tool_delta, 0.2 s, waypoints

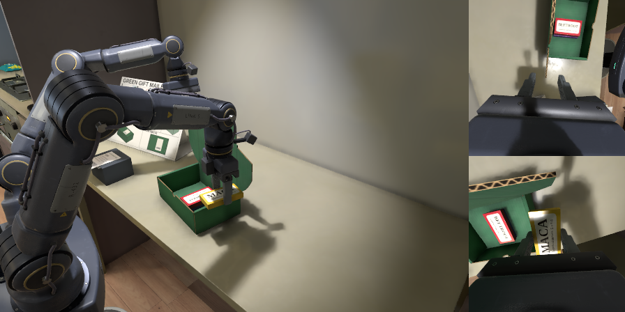R -44 475 693, 1 100 0, 49 0 -87, 54. L -167 367 999, 15 97 -21, -80 -1 -59, 46. Base. Camera 599, -1 46 89, 100 2 0

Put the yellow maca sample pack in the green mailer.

R497448501501499492498
